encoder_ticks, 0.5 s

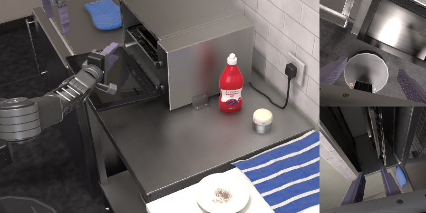R joints 84 46 71 137 130 26 -114, 567 -150 1043, 84 53 -11, -14 2 -99, 34. L joints -59 26 -35 87 -4 81 27, 462 18 1123, 0 0 -100, 0 -100 0, 110. Torso joints 566. Camera -118 -1441 2030, 42 64 -65, 81 -59 -5
2999,2572,2853,3606,3522,2347,746,34,1376,2341,1655,3036,2006,2965,2355,110,566

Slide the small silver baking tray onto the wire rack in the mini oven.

3024,2570,2862,3625,3507,2356,754,34,1376,2341,1655,3037,2005,2964,2356,110,565
